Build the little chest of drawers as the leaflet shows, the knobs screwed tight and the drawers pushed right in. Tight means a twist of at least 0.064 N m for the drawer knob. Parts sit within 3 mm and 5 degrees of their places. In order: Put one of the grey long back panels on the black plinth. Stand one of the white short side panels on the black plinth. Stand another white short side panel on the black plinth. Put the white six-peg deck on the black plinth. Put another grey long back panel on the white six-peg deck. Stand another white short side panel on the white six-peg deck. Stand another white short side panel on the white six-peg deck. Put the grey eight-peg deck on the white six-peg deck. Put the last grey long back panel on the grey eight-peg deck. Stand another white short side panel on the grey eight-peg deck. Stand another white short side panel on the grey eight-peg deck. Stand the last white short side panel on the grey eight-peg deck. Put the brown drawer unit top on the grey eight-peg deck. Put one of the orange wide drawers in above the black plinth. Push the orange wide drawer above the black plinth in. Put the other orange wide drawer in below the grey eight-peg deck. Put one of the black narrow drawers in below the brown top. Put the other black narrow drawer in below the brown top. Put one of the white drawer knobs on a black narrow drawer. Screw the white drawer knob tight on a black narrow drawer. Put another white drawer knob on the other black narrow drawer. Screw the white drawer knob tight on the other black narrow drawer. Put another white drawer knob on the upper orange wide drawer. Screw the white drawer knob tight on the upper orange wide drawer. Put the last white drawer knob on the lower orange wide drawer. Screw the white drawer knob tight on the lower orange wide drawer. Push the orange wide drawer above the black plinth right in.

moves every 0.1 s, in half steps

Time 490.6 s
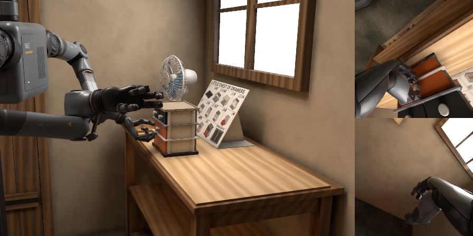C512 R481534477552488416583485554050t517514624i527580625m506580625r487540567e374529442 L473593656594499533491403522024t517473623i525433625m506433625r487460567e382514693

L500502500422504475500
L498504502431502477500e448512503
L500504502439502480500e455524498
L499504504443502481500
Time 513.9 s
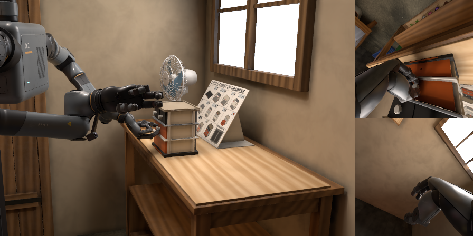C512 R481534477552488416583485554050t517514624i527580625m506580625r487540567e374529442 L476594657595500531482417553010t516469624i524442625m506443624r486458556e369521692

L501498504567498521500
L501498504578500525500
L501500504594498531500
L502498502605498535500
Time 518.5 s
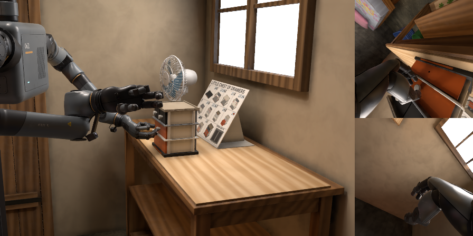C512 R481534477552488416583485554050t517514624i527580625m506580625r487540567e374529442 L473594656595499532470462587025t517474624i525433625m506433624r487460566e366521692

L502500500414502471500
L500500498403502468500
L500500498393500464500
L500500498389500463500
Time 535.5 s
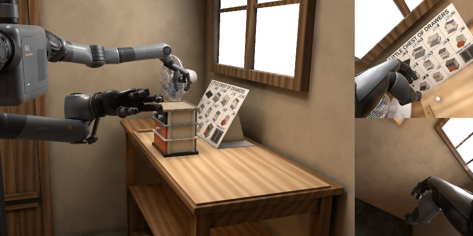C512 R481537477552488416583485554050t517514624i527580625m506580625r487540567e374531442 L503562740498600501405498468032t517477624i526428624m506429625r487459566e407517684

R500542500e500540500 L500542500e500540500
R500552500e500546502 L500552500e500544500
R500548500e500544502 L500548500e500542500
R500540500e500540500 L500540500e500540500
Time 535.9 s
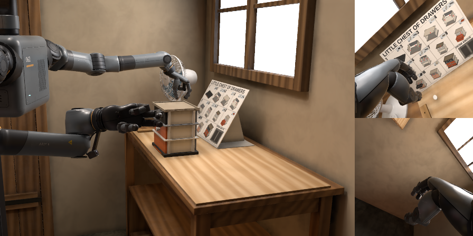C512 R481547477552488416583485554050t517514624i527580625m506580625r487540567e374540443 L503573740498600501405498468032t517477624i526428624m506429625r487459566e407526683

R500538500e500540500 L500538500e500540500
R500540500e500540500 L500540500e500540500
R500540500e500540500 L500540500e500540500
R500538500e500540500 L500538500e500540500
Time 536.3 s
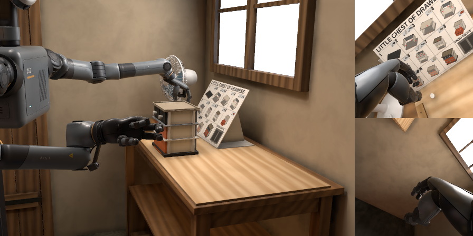C512 R481556477552488416583485554050t517514624i527580625m506580625r487540567e374549443 L503581740498600501405498468032t517477624i526428624m506429625r487459566e407535683

R498538500e498538500 L500538500e500540500
R498538500e498538500 L500538500e500540500
R500540500e500540500 L500540500e500540500
R500540500e500540500 L500540500e500540500
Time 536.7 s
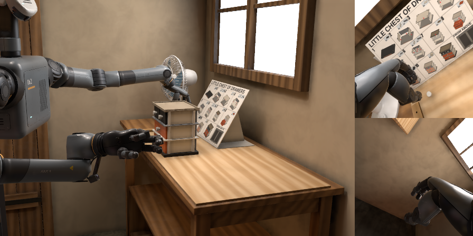C512 R481563477552488416583485554050t517514624i527580625m506580625r487540567e374558443 L503589740498600501405498468032t517477624i526428624m506429625r487459566e407543683

R500542500e500540500 L500540500e498542502
R500540500e500542500 L500540500e498542502
R500534500e500540498 L500534500e500540502
R500524500e500532498 L500524500e500534502
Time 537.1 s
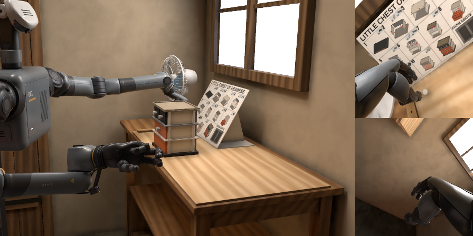C512 R481572477552488416583485554050t517514624i527580625m506580625r487540567e374567442 L503597740498600501405498468032t517477624i526428624m506429625r487459566e407552684

R500512498 L500512500
hold
R498502500
hold
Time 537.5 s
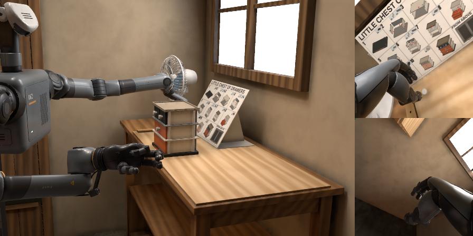C512 R481573477552488416583485554050t517514624i527580625m506580625r487540567e374569442 L503599740498600501405498468032t517477624i526428624m506429625r487459566e407554684

hold
L500512500
L500522498
L500526498
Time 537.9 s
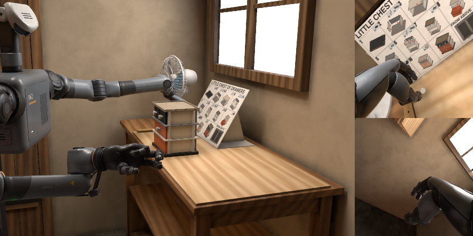C512 R481573477552488416583485554050t517514624i527580625m506580625r487540567e374569442 L503601740498600501405498468032t517477624i526428624m506429625r487459566e408555683

L500522500
L500512500
hold
R500500500
hold
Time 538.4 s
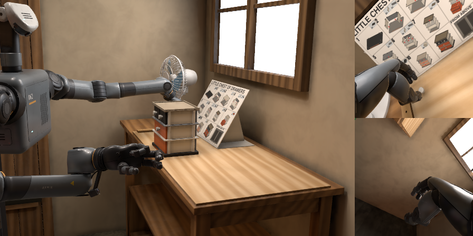C512 R481573477552488416583485554050t517514624i527580625m506580625r487540567e374569442 L504604740498600501405498468032t517477624i526428624m506429625r487459566e408557683

L500504500
L500514500498500500500
L498524500
L500528500
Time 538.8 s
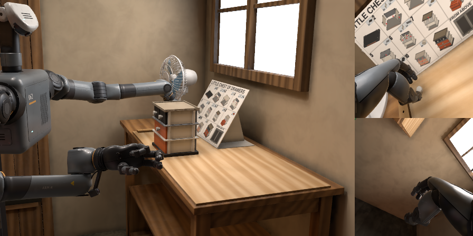C512 R481573477552488416583485554050t517514624i527580625m506580625r487540567e374569442 L503608739498600500405498468032t517477624i526428624m506429625r487459566e408558683

L500532502
L500532500
L500528500
L500516500
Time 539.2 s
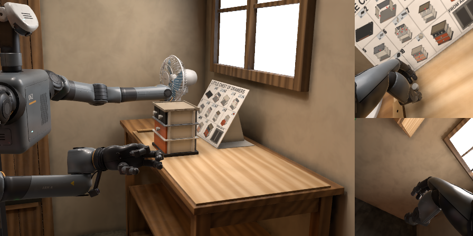C512 R481573477552488416583485554050t517514624i527580625m506580625r487540567e374569442 L503614740498600500405498468032t517477624i526428624m506429625r487459566e409560681

hold
L498500500
hold
L500500500t500497500i500502500m500503500
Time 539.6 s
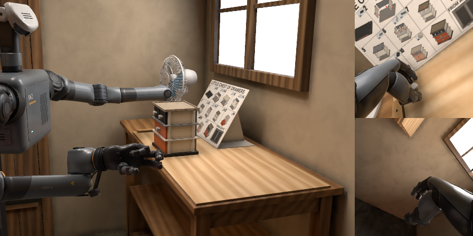C512 R481573477552488416583485554050t517514624i527580625m506580625r487540567e374569442 L503614740498600500405498468032t517477624i526428624m506429625r487459566e409560681

Lt500495500i500504500m500505500
Lt500495500m500505500
Lt499495500i500504500m500505500
Lt499495500i500504500m500505500
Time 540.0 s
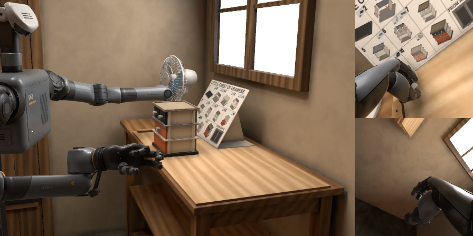C512 R481573477552488416583485554050t517514624i527580625m506580625r487540567e374569442 L503614740498600500405498468020t517471624i525433624m506435625r487459566e409560681

Lt500495500i500504500m500505500
Lt500495500i500504500m500505500
Lt500495500i500504500m500505500
Lt500500499i500504500m500500499
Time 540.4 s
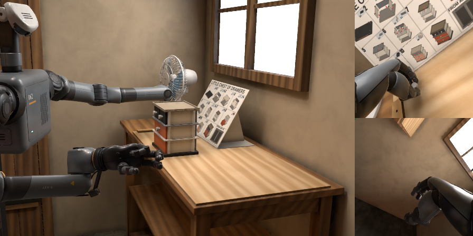C512 R481573477552488416583485554050t517514624i527580625m506580625r487540567e374569442 L503614740498600500405498468013t517468624i525438624m506439625r487459566e409560681

Li500504500
Lt500494499i500500499m500503499
Lt501488498i500501499m500506499r500500498
L500496500t501486497i500502499m500507498r500500497
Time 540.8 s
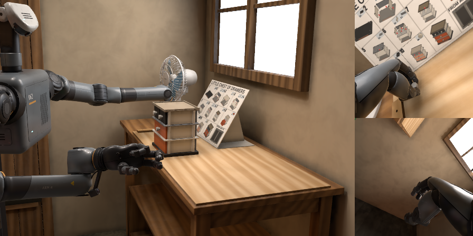C512 R481573477552488416583485554050t517514624i527580625m506580625r487540567e374569442 L503614740498600500405498468011t517466624i525438624m506439625r487459565e409560681

L498474502502498500500t501488497i500504499r500500497
L489454506503496503500t501490497r500500497
L456458521508492508500t501489497i500505499r500500497
L427476535513488513500t501488496m500508497r500500497
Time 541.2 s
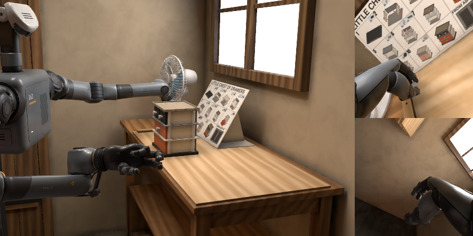C512 R481574477552488416583485554050t517514624i527580625m506580625r487540567e374569442 L497606743494600505407496464010t517466624i525438624m506439625r487459561e404558685

L413490542517484516500t501487495i500506498m500509496r500500497
L410494546519482516500t501486495
L408496545521482517500r500499497
L409494543521482517500e438460521
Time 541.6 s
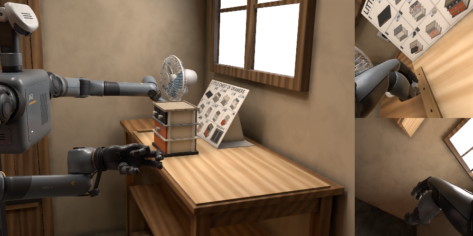C512 R481573477552488416583485554050t517514624i527580625m506580625r487540567e374569442 L480605752482597517412492452010t517466624i525439624m506440625r487459558e387554692

L416496539523482515500
L427496533526482512500r500499499
L441496526531482509500
L453496518532484505500
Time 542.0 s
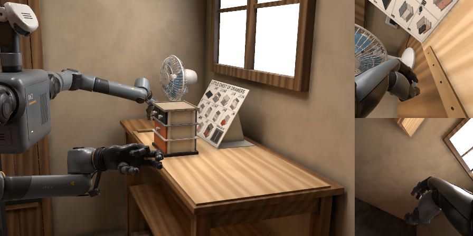C512 R481573477552488416583485554050t517514624i527580625m506580625r487540567e374569442 L462602760470588536421498439010t517466624i525439624m506440625r486458556e376545694

L459498511533486501500
L463496508535488499500
L471494500534490495500
L479496491534492493500
